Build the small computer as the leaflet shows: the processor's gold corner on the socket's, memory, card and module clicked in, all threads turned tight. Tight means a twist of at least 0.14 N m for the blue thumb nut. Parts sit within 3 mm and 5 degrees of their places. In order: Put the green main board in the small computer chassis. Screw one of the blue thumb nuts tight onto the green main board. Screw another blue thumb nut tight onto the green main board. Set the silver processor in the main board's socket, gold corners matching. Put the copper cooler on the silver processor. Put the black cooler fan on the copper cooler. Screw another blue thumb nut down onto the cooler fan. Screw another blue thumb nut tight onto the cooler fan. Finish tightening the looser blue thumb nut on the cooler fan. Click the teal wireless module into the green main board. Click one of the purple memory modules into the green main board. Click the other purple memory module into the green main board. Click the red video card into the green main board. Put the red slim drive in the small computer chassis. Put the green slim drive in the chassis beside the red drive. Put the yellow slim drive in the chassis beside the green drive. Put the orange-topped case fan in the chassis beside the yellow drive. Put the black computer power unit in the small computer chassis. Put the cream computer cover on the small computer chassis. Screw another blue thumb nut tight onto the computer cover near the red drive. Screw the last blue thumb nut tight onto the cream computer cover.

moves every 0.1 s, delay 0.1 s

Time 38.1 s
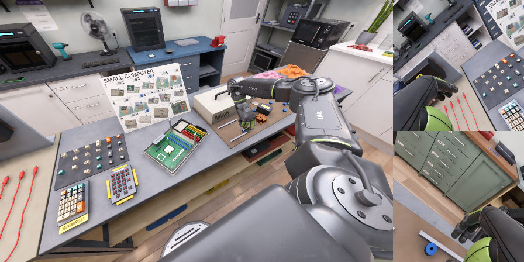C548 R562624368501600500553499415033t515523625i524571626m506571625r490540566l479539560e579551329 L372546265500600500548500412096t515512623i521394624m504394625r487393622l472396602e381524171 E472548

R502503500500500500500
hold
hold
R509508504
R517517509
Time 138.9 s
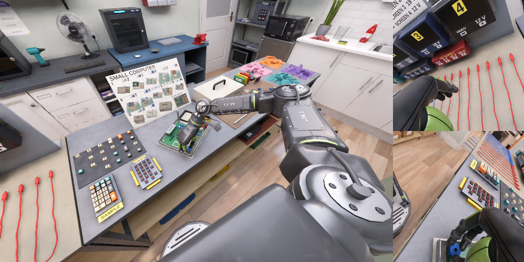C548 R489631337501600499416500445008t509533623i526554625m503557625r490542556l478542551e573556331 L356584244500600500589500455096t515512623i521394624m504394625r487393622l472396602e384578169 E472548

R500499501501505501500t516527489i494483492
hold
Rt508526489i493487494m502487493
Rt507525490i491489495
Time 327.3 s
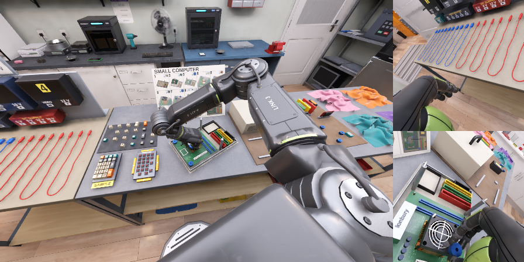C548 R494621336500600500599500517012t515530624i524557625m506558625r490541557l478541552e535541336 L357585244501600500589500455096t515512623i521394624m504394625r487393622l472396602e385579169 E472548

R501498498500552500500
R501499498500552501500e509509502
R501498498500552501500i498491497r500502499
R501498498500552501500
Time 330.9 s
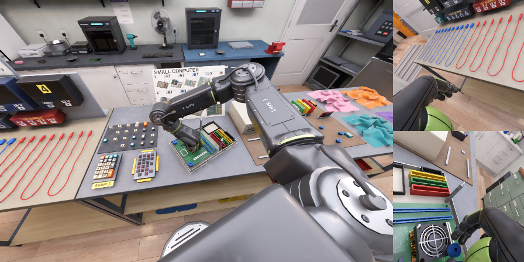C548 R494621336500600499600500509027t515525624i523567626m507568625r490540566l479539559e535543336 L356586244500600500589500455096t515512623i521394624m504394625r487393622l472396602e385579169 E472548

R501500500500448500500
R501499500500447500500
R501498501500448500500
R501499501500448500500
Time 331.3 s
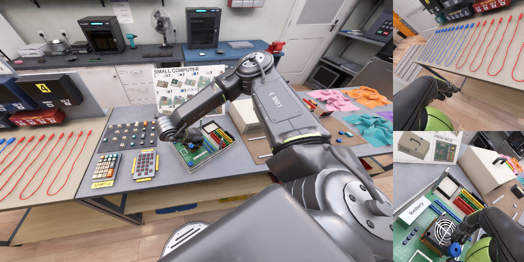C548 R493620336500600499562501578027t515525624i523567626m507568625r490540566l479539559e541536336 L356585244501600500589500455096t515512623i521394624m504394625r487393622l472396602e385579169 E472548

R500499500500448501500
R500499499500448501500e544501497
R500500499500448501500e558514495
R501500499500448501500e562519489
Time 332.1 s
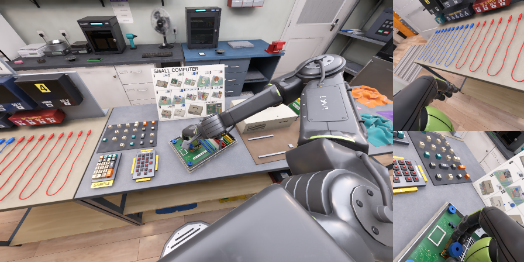C548 R492620335501600499421502561027t515525624i523567626m507568625r490540566l479539559e579537328 L356585244500600500589500455096t515512623i521394624m504394625r487393622l472396602e384578169 E472548

R501499501500477501500
R501499502500492501500
hold
hold
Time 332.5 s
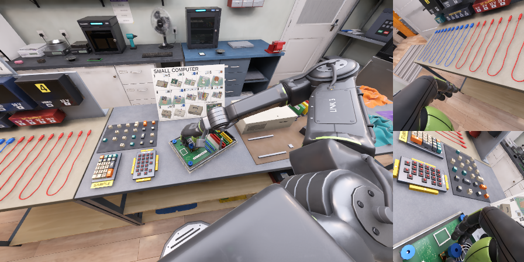C548 R492620336501600500410501543027t515525624i523567626m507568625r490540566l479539559e582538327 L356585244501600500589500455096t515512623i521394624m504394625r487393622l472396602e384578169 E472548

Rt500503500i500495500m500496500
R501499500499502500500t500505500i500494500m500495500e502505500
Ri500494500m500495500e503508500
R501499500500502500500t500499500i500494500m500495500
R501499500t500499500i500494500m500495500
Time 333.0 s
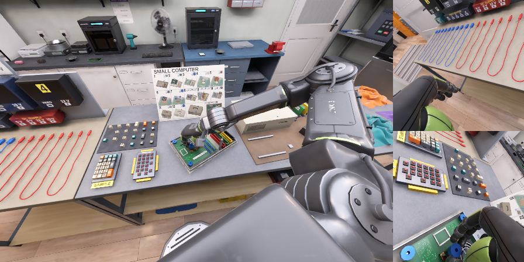C548 R492621336501600499411501545018t515528624i523561626m507563625r490540566l479539559e583541327 L356585244500600500589500455096t515512623i521394624m504394625r487393622l472396602e384579169 E472548

R501499499500501501500i500493500m500495500e504507498
Ri500499499m500495500e504509498
R502500499500504500500m500495500
R502500499500515500500t500506499i499494498m500498499
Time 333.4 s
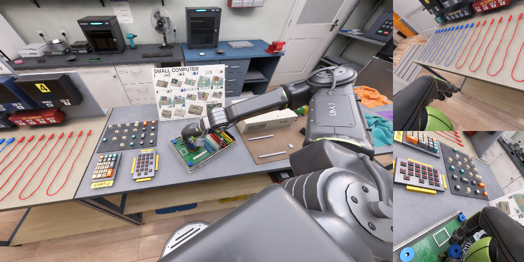C548 R492620336500600499412501547016t515527625i524558626m507558626r490540566l479539559e585543326 L356585244500600500589500455096t515512623i521394624m504394625r487393622l472396602e384578169 E472548

R502500500500527500500t501513497i499490498m499495497r500500498l500500498
R502500500500539499500t502518495i498487497m499492495r500500497
R502499500500549499500t503518495i497488496m499491495l501500497
R502499499501552500500r500500497e455507519
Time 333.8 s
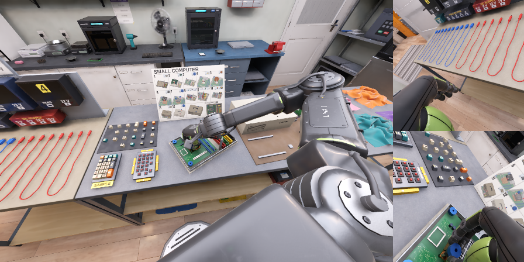C548 R492620336501600498444502583012t514529624i525557627m506557625r491540564l479539558e576548331 L356585244500600500589500455096t515512623i521394624m504394625r487393622l472396602e384579169 E472548

R502500499501552500500i497488495r500500497l501501498e447504518
R502499499500553499500m500493497l500500498
R502499499500553499500r500500497l500500498e449509509
R502500498500553499500e450495506
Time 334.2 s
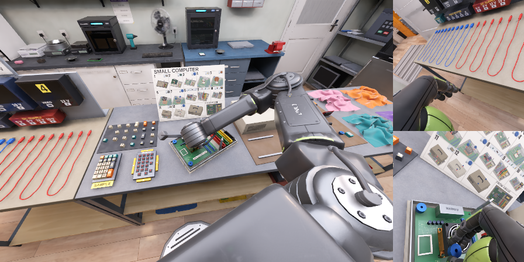C548 R493620336499600499521501598012t514529624i525556626m506557625r491540561l479540555e554551336 L356585244500600500589500455096t515512623i521394624m504394625r487393622l472396602e385579169 E472548

R502499498499552499500r500500497l500501498e453477502 Le500499500
R502499498499553499500e455468498
R502499498500553499500e465476496
R502499498500553500500t503517495r499501499l500501498e478491497
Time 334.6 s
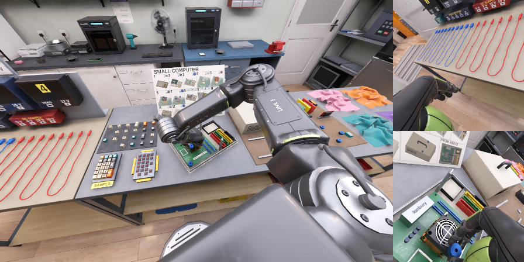C548 R494620336500600500585500553012t514529624i525556626m506557625r491540558l479541553e537541336 L356585244500600500589499455096t515512623i521394624m504394625r487393622l472396602e385579169 E472548

R501499499500553500500e486497498
R501499499500553500500
R501499499500552501500r500502499
R500499499500553501500
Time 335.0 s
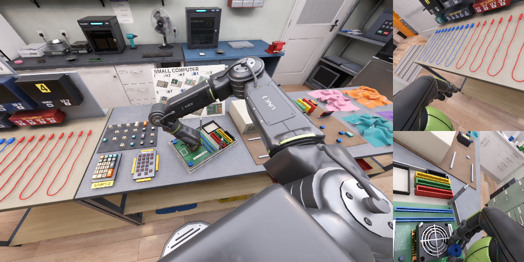C548 R494620335501600500597499475012t514529624i525556626m506557625r490541557l478542551e535542336 L356585244500600500589500455096t515512623i521394624m504394625r487393622l472396602e385579169 E472548

R500499499500553501500e516506502
R500499499500552501500
R500499499500551500500t504517495i496487495r500501499
R500499500500552500500e536511500
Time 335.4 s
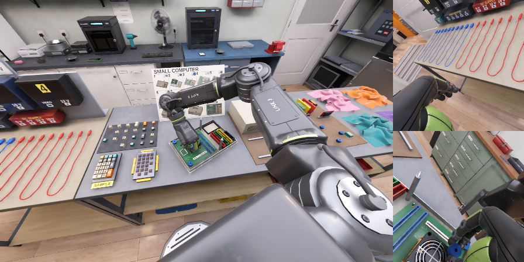C548 R493621335501600500549500413012t515529624i525556626m506557625r490542556l478542551e544545337 L356585244500600500589500455096t515512623i521394624m504394625r487393622l472396602e385579169 E472548

R500499500500553501500t503514496i497488496m500495498
R501499500500552501500t502515496i497487495
R501499500501552500500t502517495i497486495m499494498
R501499501501552500500m499494497e543494489
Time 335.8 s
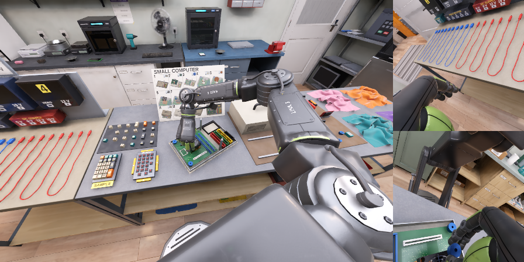C548 R493621335501600499470500404012t515529624i525557626m507557626r490543556l478542551e563548335 L356585244501600500589500455096t515512623i521394624m504394625r487393622l472396602e385579169 E472548

R501499501501551501500
R501499501501545501500
R501499500501537501500
R501499500500522501500
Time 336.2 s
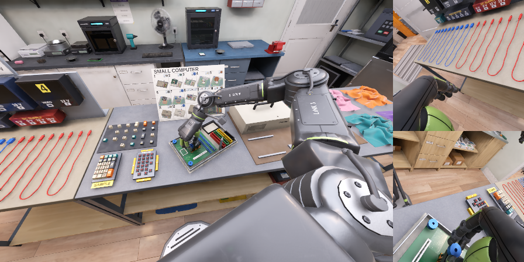C548 R492620335501600499414501448012t515530624i526556626m506557625r490543556l478542551e577544330 L356585244500600500589500455096t515512623i521394624m504394625r487393622l472396602e384579169 E472548

hold
Ri495486494
hold
Rt502513497i497489496m500496499
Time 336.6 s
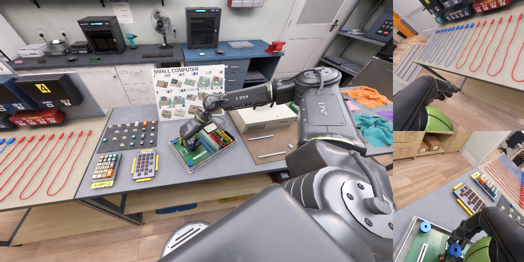C548 R492620335501600499409500460012t515529624i524556626m506557625r490543556l478542551e579544329 L356585244500600500589500455096t515512623i521394624m504394625r487393622l472396602e384578169 E472548

R501499500501499500500t501504499i500496499m500499500
R501499500501497500500t500499500i501501500m500501500
R501499499500487500500t499497500i500503500m500503500
R502499499500475500500t499495500i500505500m500505500
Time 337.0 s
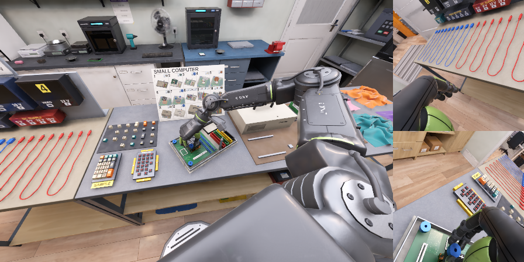C548 R492620335501600499411500455015t516528625i525558627m506558626r490543556l478542551e577544330 L356585244500600500589500455096t515512623i521394624m504394625r487393622l472396602e384578169 E472548

R502499499500464500500t499493500i501512500m500511500r500498504l500500503
R501499498500456500500t500497500i499509499m500509500l500499503e464503513
R501499498500453500500t500502500i498505499m500505500r500498507l501498506
R501499498500453500500i498500499l500499503
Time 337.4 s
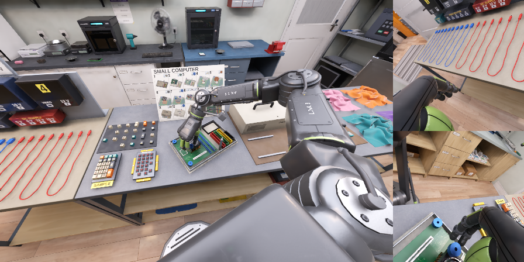C548 R492620335500600500450500413031t515523625i525569626m506568626r490541559l478541554e564546334 L356585244500600500589500455096t515512623i521394624m504394625r487393622l472396602e384579169 E472548

R502500498500453500500r500500504
R502500499500453499500r500500502l500500502
R502499500501453499500r500500502
R502499500501452500500r500500502
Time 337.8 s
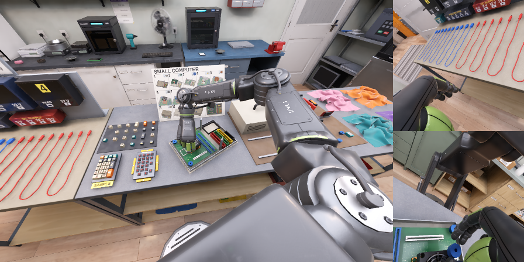C548 R493620335500600499520499402027t515526625i524568625m506568626r490540564l478540557e548547337 L356585244500600500589500455096t515512623i521394624m504394625r487393622l472396602e385579169 E472548

R502499500501452500500l500500501
R502499500501453500500l500500501e472493499
R502499500500453499500
R502499500500453499500
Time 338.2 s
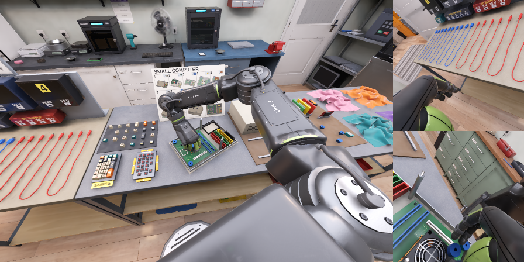C548 R493620335500600500580500440027t515526625i524568625m506568626r490540566l478540559e537545336 L356585244501600500589499455096t515512623i521394624m504394625r487393622l472396602e385579169 E472548

R502499501500452500500l501499501
R502500501500453500500e492488498
R501500500500453500500
R501499500500454500500
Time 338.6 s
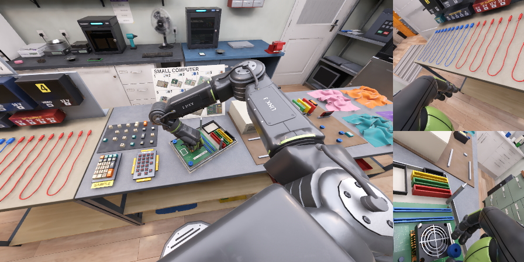C548 R494620336500600499600500509027t515526625i524568625m506568626r490540566l479539560e534540336 L356585244500600500589500455096t515512623i521394624m504394625r487393622l472396602e385578169 E472548

R501499500500459501500
R501499500500467501500
R501499500500481500500
hold
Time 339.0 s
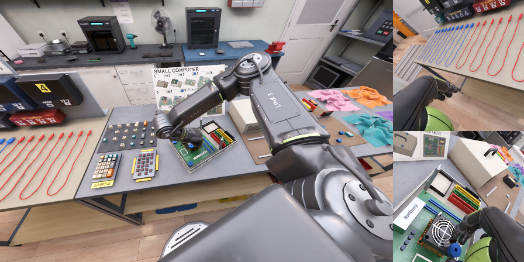C548 R493620336500600499579501562027t515526625i524568625m506568626r490540566l479539560e537537336 L356585244500600500589500455096t515512623i521394624m504394625r487393622l472396602e384578169 E472548

hold
R501499499t500506500i500495500m500494500
R502499499
R502499499500502500500t500506500i500495500m500494500
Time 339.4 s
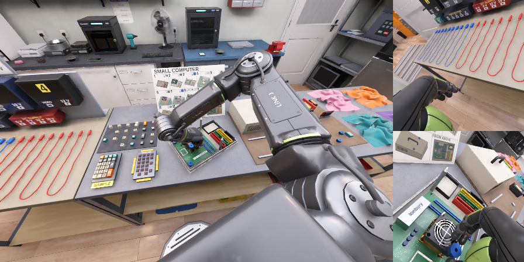C548 R493620336500600499578500563022t515528625i524566626m506565626r490540566l479539560e537537336 L356585244501600500589500455096t515512623i521394624m504394625r487393622l472396602e385578169 E472548

Rt500500499i500495500m500494500
Ri500495500m500494500
R502500500500502500500i500494500m500494500
Ri500498500m500498499
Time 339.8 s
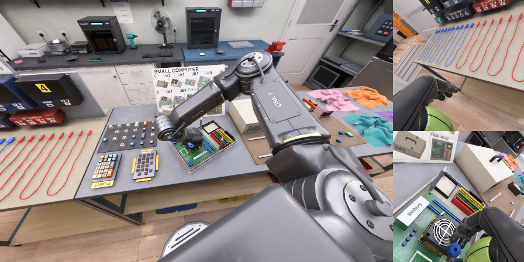C548 R493620336501600499579500561016t515528624i524560626m506559626r490540566l479539560e537537336 L356585244500600500589500455096t515512623i521394624m504394625r487393622l472396602e385578169 E472548

R501499499500503501500t500508499i499498499m500497498r500500499l500500499
R501499499500513501500t501515497i499496498m500495497r500500497l500500497
R501499499500526500500t501516495i499494497m500493496
R502499499500537500500t501512496i499495498m500494497r500500497l501500497
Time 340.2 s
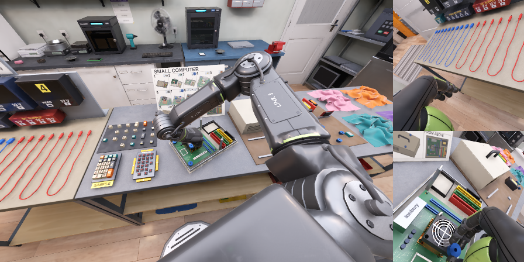C548 R493620336500600499588501548013t515530624i524559625m506558626r490540564l479539558e536539336 L356585244500600500589500455096t515512623i521394624m504394625r487393622l472396602e385579169 E472548

R502499499500545500500t502511497r500500497l501501497
R502499499500549500500t502513496i499494498e498510501
R502499498500549500500t502515496i499493498m499493497r500500497l500500498
R501499498500549500500t502517495i498492497m499492496l500500498
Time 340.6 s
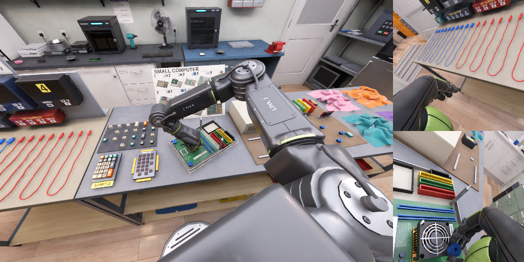C548 R494621335500600500598500481013t515530624i524559625m506558625r491540561l479540555e536544336 L356586244500600500589500455096t515512623i521394624m504394625r487393622l472396602e385579169 E472548

R501499499500549500500r499500497l500500498
R502499499500549500500m500493497l500501498
R501499498500549500500r500501498e523503501 Le499499500
R501498498500549500500
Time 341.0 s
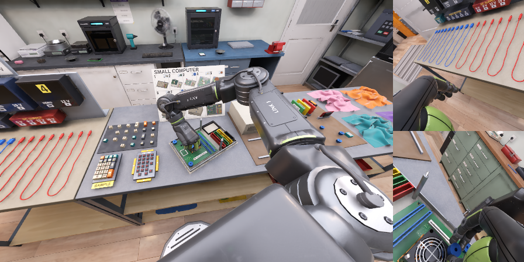C548 R493621335501600500559499419012t515530624i523558625m506557625r490540558l479540552e543547337 L356586243500600500589500455096t515512623i521394624m504394625r487393622l472396602e385579168 E472548

R501498499501549501500
R501499499501549501500m500494497r499501499l500501499
R501499499500549501500
R501499499500548501500
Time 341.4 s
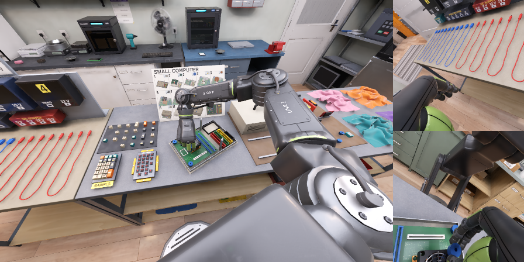C548 R493621335501600500487500401012t515530624i523558625m506557625r490541557l478541551e559548335 L356585243500600500589500455096t515512623i521394624m504394625r487393622l472396602e385579168 E472548

R501499499500548500500t503517495r500502499
R501498499500542500500e534492489
R501498499501535501500
R501498499501520501500
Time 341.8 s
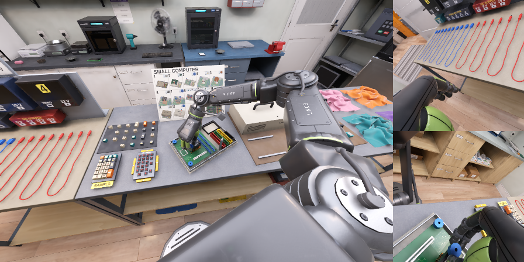C548 R493620335502600499427500431012t514531624i523559625m506558625r490543556l478541551e574545331 L356585243500600500589500455096t515512623i521394624m504394625r487393622l472396602e384579168 E472548

R501498498501506501500
hold
Rt504514496i499493498
Rt503512497i499494498m500495498
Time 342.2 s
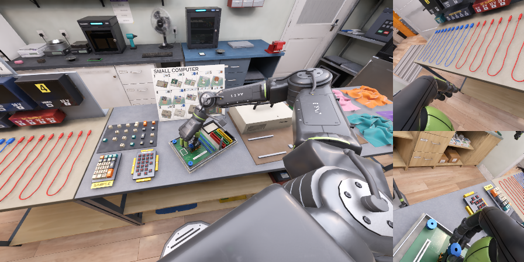C548 R493620335501600499420500440012t514531624i523559625m506558625r490543556l478541551e575545330 L356585244500600500589500455096t515512623i521394624m504394625r487393622l472396602e384578168 E472548

R501498499500499500500t501504499i500498499m500498499
R501499498500497500500t500499500i500501500m500501500
R501499498500487500500t500497500i500503500m500503500
R501499498500476500500t500496500i500505500m500505500
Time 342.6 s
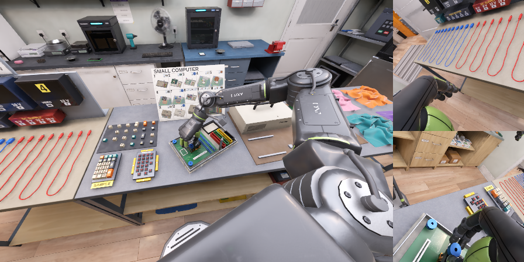C548 R493620335501600499422500437015t514529624i524560625m506559625r490543556l478541551e573545331 L356585244500600500589500455096t515512623i521394624m504394625r487393622l472396602e384578169 E472548

R501499499500466500500t500495500i500507500m500510500r500498504l500500503
R501499500500460500500m500508500l500499503
R501499500500462500500t501500500m500504500r500498507l501498506
R501500499500468500500r500500504l500499504
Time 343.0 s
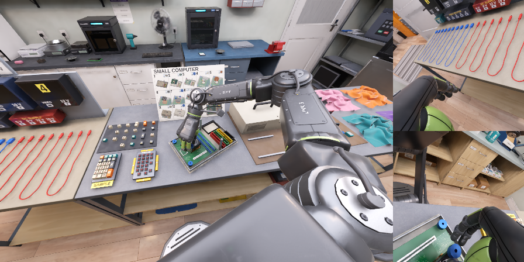C548 R493620335500600499465499406029t514524624i524567625m506569625r490541559l478541553e561548335 L356585244500600500589500455096t515512623i521394624m504394625r487393622l472396602e384578169 E472548

R502499499500481500500i500501500r500500504l500500503
Rt500501500l500500502
Rr500500502
hold
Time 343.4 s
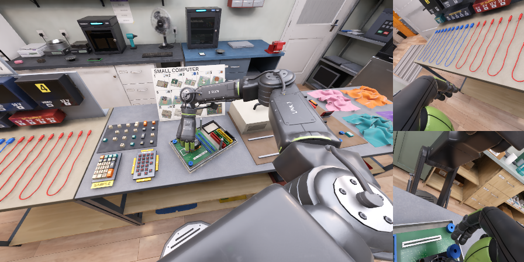C548 R493620335501600499488499401027t515525624i524568625m506568625r490541564l478540558e557548336 L356585244500600500589500455096t515512623i521394624m504394625r487393622l472396602e385578169 E472548

Rr500499501l501500501
Rr500499501
hold
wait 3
R502492500501499500500
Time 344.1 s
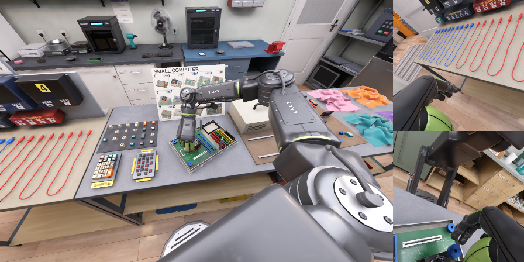C548 R493620335501600499488499401027t515526624i524568625m506568625r490540566l479540559e557548336 L356585244500600500589500455096t515512623i521394624m504394625r487393622l472396602e384578169 E472548

R503479501501498500500
R507475504500494500500
R512482508499488500500
R515490512500484500500e496493500
